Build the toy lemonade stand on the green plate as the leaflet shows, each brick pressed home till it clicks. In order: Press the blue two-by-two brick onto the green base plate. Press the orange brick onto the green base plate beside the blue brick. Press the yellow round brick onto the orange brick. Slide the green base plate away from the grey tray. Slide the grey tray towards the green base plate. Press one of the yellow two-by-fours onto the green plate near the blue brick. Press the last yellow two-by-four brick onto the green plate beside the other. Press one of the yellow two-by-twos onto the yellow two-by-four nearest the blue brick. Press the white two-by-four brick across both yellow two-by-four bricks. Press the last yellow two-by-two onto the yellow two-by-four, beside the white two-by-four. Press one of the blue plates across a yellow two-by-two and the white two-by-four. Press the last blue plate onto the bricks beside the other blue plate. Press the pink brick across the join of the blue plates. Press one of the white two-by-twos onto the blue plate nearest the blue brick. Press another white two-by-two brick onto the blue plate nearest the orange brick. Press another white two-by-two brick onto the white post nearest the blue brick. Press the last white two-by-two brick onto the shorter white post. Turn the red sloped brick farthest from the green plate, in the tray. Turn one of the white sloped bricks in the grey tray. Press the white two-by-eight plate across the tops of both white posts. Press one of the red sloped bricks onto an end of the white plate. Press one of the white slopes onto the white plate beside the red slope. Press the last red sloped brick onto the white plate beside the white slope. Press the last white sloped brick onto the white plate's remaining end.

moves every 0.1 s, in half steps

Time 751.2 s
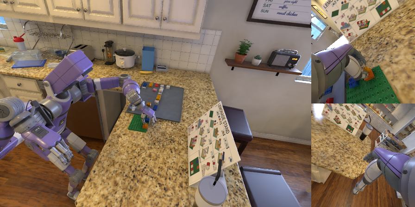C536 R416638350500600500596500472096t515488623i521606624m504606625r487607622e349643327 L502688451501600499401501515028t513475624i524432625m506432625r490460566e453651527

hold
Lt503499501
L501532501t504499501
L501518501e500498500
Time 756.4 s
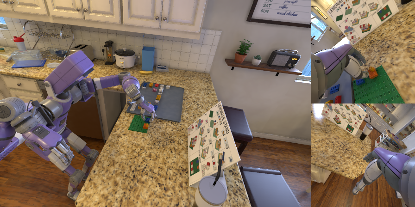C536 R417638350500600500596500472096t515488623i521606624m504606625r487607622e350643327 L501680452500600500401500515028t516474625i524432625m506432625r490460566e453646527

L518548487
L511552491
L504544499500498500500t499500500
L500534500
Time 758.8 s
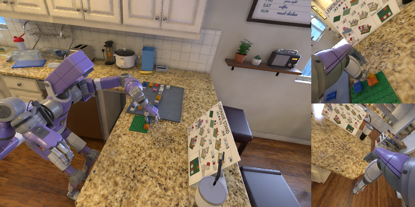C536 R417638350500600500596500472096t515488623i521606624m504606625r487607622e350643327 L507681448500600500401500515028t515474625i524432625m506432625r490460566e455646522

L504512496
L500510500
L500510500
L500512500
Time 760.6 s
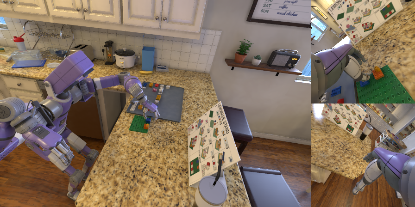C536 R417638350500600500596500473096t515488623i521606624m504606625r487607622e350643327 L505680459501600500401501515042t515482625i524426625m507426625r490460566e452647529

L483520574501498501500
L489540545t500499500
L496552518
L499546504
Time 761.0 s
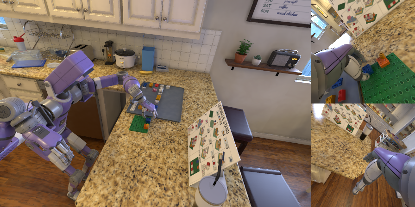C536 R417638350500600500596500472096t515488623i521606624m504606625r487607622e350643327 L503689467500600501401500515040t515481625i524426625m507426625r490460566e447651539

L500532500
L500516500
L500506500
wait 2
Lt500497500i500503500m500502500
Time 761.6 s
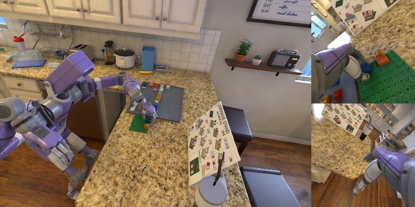C536 R417638350500600500596500472096t515488623i521606624m504606625r487607622e350643327 L503692467500600501401500515040t515481625i524426625m507426625r490460566e447652539

Lt500494500i500505500m500505500
hold
Lt500495500i500505500m500505500
Lt500495500i500505500m500505500
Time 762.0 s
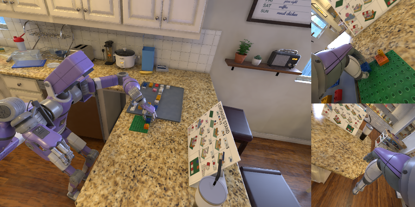C536 R417638350500600500596500472096t515488623i521606624m504606625r487607622e350643327 L503692467500600501401500515030t515476625i524431625m507431625r490460566e447652539

Lt500500499i500505500m500502500
Lt501492498i499503499m500503499
Lt502476493i498509497m499509496r500500497
Lt504463485i498515494m499515493
Lt504461484i498518494m499517493r500500497
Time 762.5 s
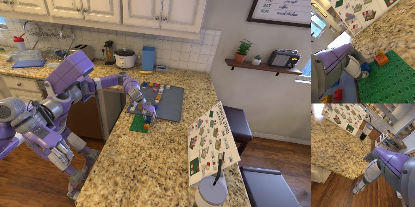C536 R417638350500600500596500472096t515488623i521606624m504606625r487607622e350643327 L503692467500600501401500515026t515473624i523433625m506432625r490460564e447652539

Li498519494m499518493r500500497
Lr500500497
Lr500500497
Lm500518492r500500497
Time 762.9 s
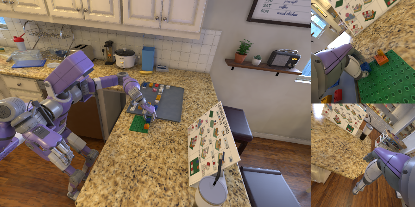C536 R417638350500600500596500472096t515488623i521606624m504606625r487607622e350643327 L503692467500600501401500515025t515473624i524433625m506433625r490460560e447652539

hold
Lr500499498
L500500497
L500498486
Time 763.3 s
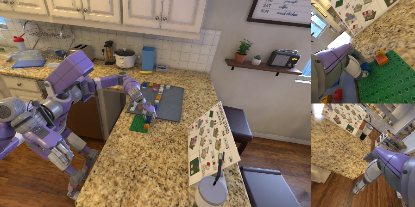C536 R417638350500600500596500472096t515488623i521606624m504606625r487607622e350643327 L503692467500600501401500514025t515473624i524433625m507433625r490459558e447652539

L500498472r500499498
L501498453e520490466
L501498439e527494450
L500498432r500498499e528498443
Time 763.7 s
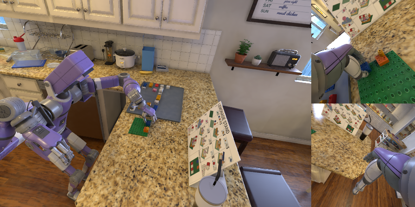C536 R417638350500600500596500472096t515488623i521606624m504606625r487607622e350643327 L503692458500600501401500515025t514473624i524433625m507433625r490458556e451651532

L500502429e527500439
L500500426e524496436
L500500426499502499500e521496436
L500500429
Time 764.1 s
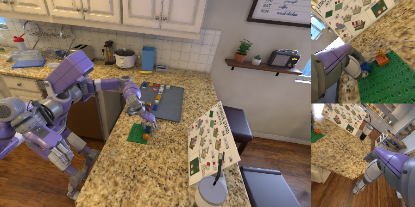C536 R417638350500600500596500472096t515488623i521606624m504606625r487607622e350643327 L503692442500600501401500515025t514473624i524433625m507433625r490456555e456651518

L500498429
L501498428
L501500428
L500500426
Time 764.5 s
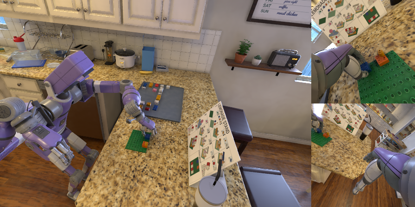C536 R417638350500600500596500472096t515488623i521606624m504606625r487607622e350643327 L503692426500600500401500515025t514473624i524433625m507433625r490456555e459651503

L500500429e501492434
L500500429
L500498429
L500500435
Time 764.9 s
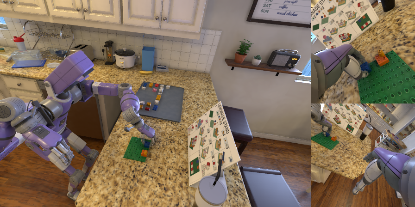C536 R417638350500600500596500472096t515488623i521606624m504606625r487607622e350643327 L503692410500600500401500515025t514473624i524433625m507433625r490456555e459650487

L501500442t506463484
L500500458
L500500469
L500502486
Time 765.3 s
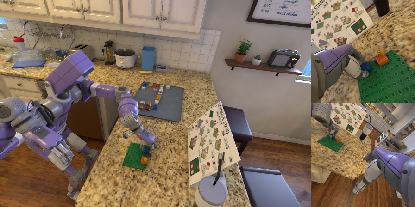C536 R417638350500600500596500472096t515488623i521606624m504606625r487607622e350643327 L503692400500600500401500515025t515473624i524433625m507433625r490456555e457650477

L500500497
L500500500
hold
Lt503471489i498514495m499514494
Lt501490498i499505499m499505499
Lt500501500i500499500m500499500
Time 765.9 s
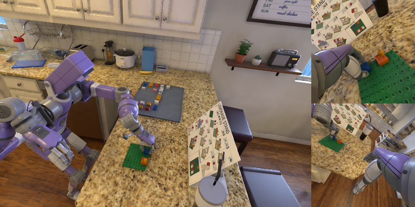C536 R417638350500600500596500472096t515488623i521606624m504606625r487607622e350643327 L503692400500600500401500515027t515474624i524432625m507432625r490456555e457650476

Lt500501500i500499500m500499500
Lt500501500i500498500m500498500
Lt500502500i500498500m500498500
Lt500506500i500495500m500495500r500501502
Lt500511500i500490500m500490500r500502506
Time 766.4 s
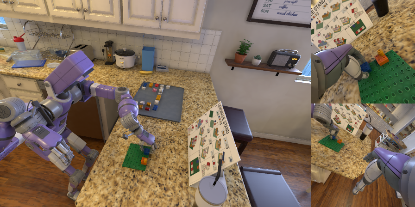C536 R417638350500600500596500472096t515488623i521606624m504606625r487607622e350643327 L503692400500600500401500515034t515477625i524429625m507429625r490457556e457650476

Lt500514500i500485500m500485500r500503506
Lt500515500i500484500m500484500r500502507
Li500490500m500490500r500501505
Lr500500504
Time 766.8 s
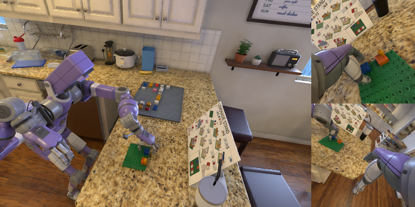C536 R417638350500600500596500472096t515488623i521606624m504606625r487607622e350643327 L503692400500600500401500515065t515492625i524413626m507413625r490460563e457650476

Lr500500502
hold
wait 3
L500496500
L500492500
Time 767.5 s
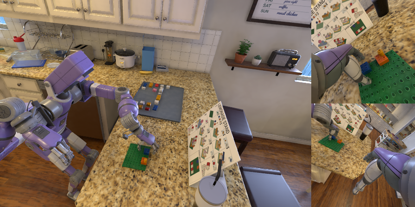C536 R417638350500600500596500472096t515488623i521606624m504606625r487607622e350643327 L503692400500600500401500515070t515496625i524411626m507411625r490460566e457650476

L500482500
L500472500
L500462500e497474500
L501456504
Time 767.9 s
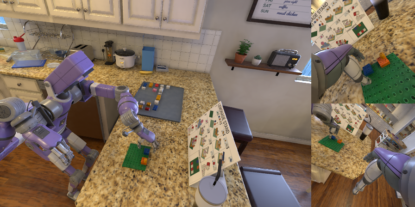C536 R417638350500600500596500472096t515488623i521606624m504606625r487607622e350643327 L503686400500600500401500515070t515496625i524411626m507411625r490460566e456647476

L502458527
L503472554
L506488579
L508502595499498501500
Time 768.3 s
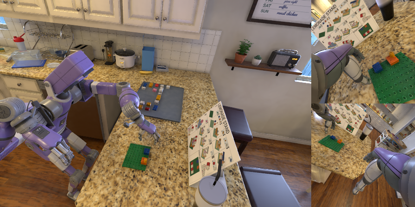C536 R417638350500600500596500472096t515488623i521606624m504606625r487607622e350643327 L504680410501600500401501515070t515496625i524411626m507411625r490460566e458644486

L506508602e506504599
L505508603
L506506602501498501500
L508508603
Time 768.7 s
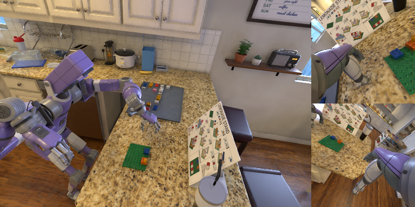C536 R417638350500600500596500472096t515488623i521606624m504606625r487607622e349642327 L505681433501600499401501514070t515496625i524411626m507411625r490460566e458646508

L508506600
L506506602e475504588
L505506600e469502585
L506506602500498500500e465506581
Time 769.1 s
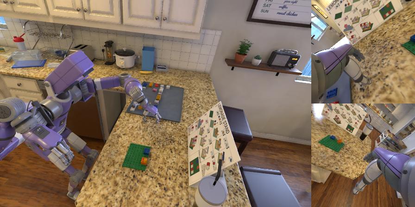C536 R417638350500600500596500473096t515488623i521606624m504606625r487607622e350643327 L507683455500600500401500514070t515496625i524411626m507411625r490460566e453648528

L508506598
L506508588
L506506579
L505504566
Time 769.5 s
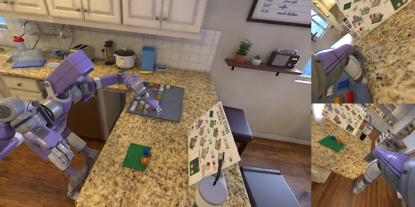C536 R417638350500600500596500473096t515488623i521606624m504606625r487607622e350643327 L508684475501600499401501513070t515496625i524411626m507411625r490460566e445650542

L502504552501498501500
L502504538
L502502521
hold
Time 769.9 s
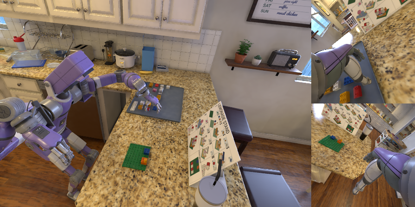C536 R417638350500600500596500472096t515488623i521606624m504606625r487607622e350643327 L508685484500600500401500512070t515496625i524411626m507411625r490460566e441651547

hold
hold
L500514503
L501526507500498500500
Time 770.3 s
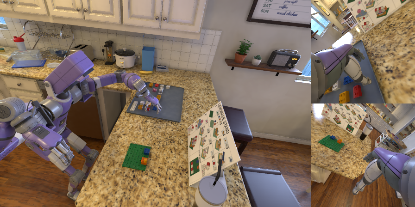C536 R417638350500600500596500472096t515488623i521606624m504606625r487607622e350643327 L508686484500600500401500512070t515496625i524411626m507411625r490460566e441652548

L501534507
L500536503500496500500e497506503
L501532501e499504501
L501520499
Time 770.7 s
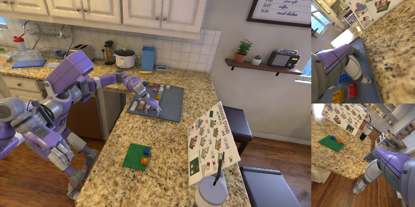C536 R417638350500600500596500472096t515488623i521606624m504606625r487607622e349642327 L509694485500600500400500510070t515496625i524411626m507411625r490460566e440653548

L497512494
L497504486
L498502479500498500500
L498502470m499500500
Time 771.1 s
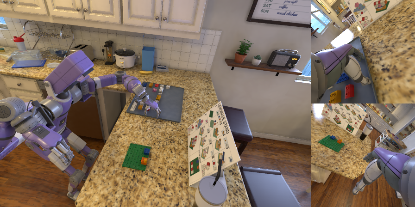C536 R417638350500600500596500472096t515488623i521606624m504606625r487607622e350643327 L508695482500600500400500509070t513496624i523411626m507410625r490460566e441654547

L498502456
L498502448499498501500
L498500445t502500500
L498502442500498500500t503499500e528494457
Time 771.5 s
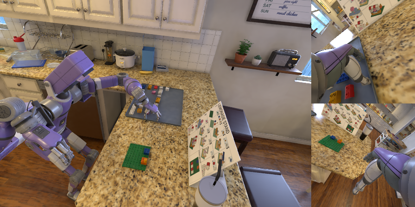C536 R417638350500600500596500472096t515488623i521606624m504606625r487607622e350643327 L508695471500600500400500508070t514496624i523411626m506410625r490460566e446654540

L498502442
L498500442500498500500i501500500
L498500445t503500500m500501500
L498502445500498500500
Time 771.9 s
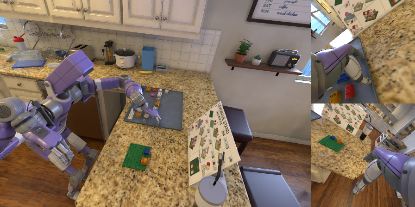C536 R417638350500600500596500472096t515488623i521606624m504606625r487607622e350643327 L508695460500600500400500506070t515496624i524411625m506410625r490460566e452654531

L498502448t503500500
L498500451500498500500
L500500460m501500500
L500500472
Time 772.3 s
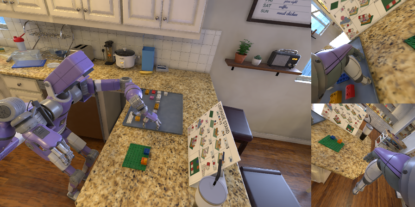C536 R417638350500600500596500472096t515488623i521606624m504606625r487607622e350643327 L508695449500600500400500505070t516496624i524411625m506411625r490460566e455654522

L500500486
hold
hold
L501494501t500496500i500502500m500503500
L501486504t500491500i500508500m499509500
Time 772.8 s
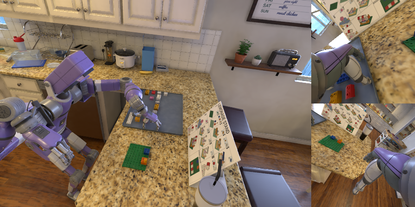C536 R417638350500600500596500472096t515488623i521606624m504606625r487607622e350643327 L507695448500600500400500505070t516496624i524411625m507411625r490460566e456654520

L500474508500498500500t499487500i500512500m499512500e499480504
L501464516t499488500i500512500m500512500
L504460535500502500500t500494500i500503500m500503500
L506464557t501479496i499510499m500510498r500500498
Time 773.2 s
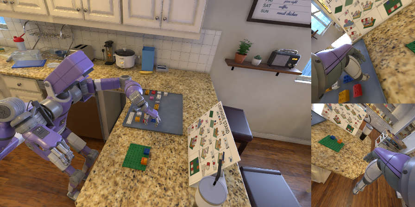C536 R417638349500600500596500472096t515488623i521606624m504606625r487607622e350643327 L508687452500600500400500505043t515482624i524423626m506424625r490460566e455650523

L507472578499504501500t500499500i500503500m500502500r500500501
L509482593500504500500t500492499i499507499m500506499r500500499
L509488599500506500500t499509501i500498500m500497501r500500501e461496571
L512488602t500505501e456496569
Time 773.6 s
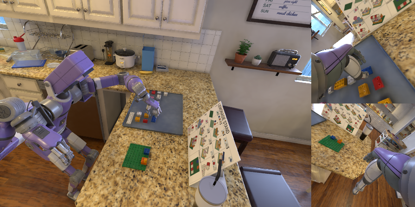C536 R417638350500600500596500472096t515488623i521606624m504606625r487607622e349643327 L510682472500600500400500508030t515474623i523429625m506429624r490460565e448649538

L510488600500504500500t500506501e456498561
L510490600500506500500
L509490599500506500500
L509492593501504501500
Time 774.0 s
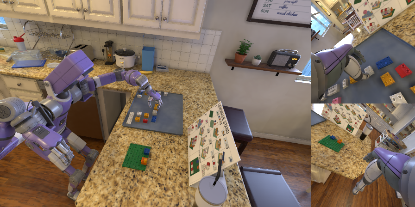C536 R417638350500600500596500472096t515488623i521606624m504606625r487607622e349642327 L512680491500600500401500512039t515480624i523426625m506426625r490460566e438650551

L509490579500504500500
L506494568
L504500552500502500500
L504502538
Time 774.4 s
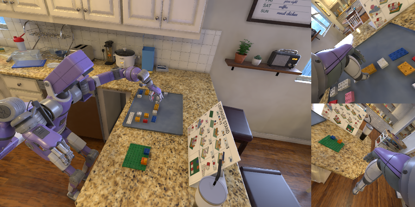C536 R417638350500600500596500472096t515488623i521606624m504606625r487607622e349642327 L514679508500600499401500515039t515480624i523426625m506426625r490460566e432650557

L503502520
hold
hold
L500500500
L501502499
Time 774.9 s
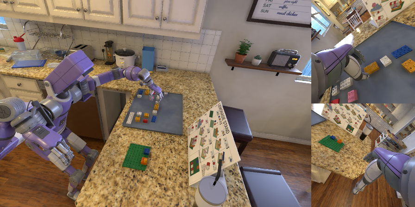C536 R417638350500600500596500472096t515488623i521606624m504606625r487607622e349642327 L514679511500600500401500515039t515480624i523426625m506426625r490460566e431650557

L511516494
L520532489
L517546489501502501500
L511552491
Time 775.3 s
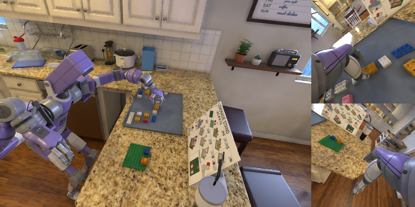C536 R417638350500600500596500472096t515488623i521606624m504606625r487607622e349642327 L517687509499600500401499515039t515480624i523426625m506426625r490460566e433652555

L506546497
L501534499
L500518500
Le497496503
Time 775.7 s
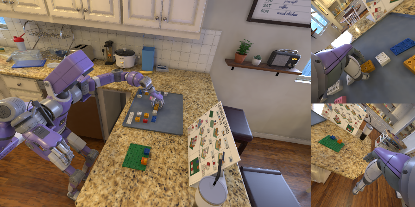C536 R417638350500600500596500472096t515488623i521606624m504606625r487607622e349642327 L518693509499600500401499515039t515480624i523426625m506426625r490460566e433654555

hold
hold
Lt500496500i500502500m500502500
Lt500494500i500504500m500505500
hold
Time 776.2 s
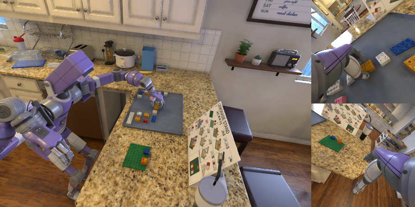C536 R417638350500600500596500472096t515488623i521606624m504606625r487607622e350643327 L518693509499600500401499515034t515477624i523428625m506428625r490460566e433654556

Lt500495500i500504500m500505500
Lt500496500i500504500m500505500
Lt500501500i500504500m500499500
Lt501486496i500505499m500506498r500500499
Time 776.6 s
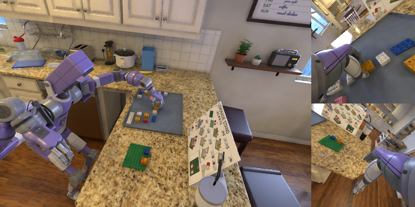C536 R417638350500600500596500472096t515488623i521606624m504606625r487607622e350643327 L518693509499600500401499515029t515475625i524431625m506431626r490460566e433654556

Lt503471490i499511497m499512495r500500497
Lt504461483i498517494m499518492
Li498518494m499518492r500500497
Li498520494m500520492r500500497
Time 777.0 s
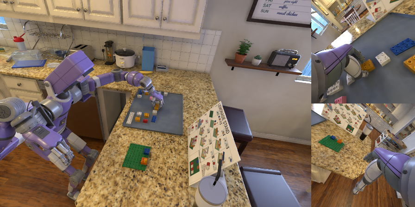C536 R417638350500600500596500472096t515488623i521606624m504606625r487607622e350643327 L518693509499600500401499515025t515472624i524431625m506431625r490460562e433654556

hold
Lr500500497
hold
L500498500r500499497
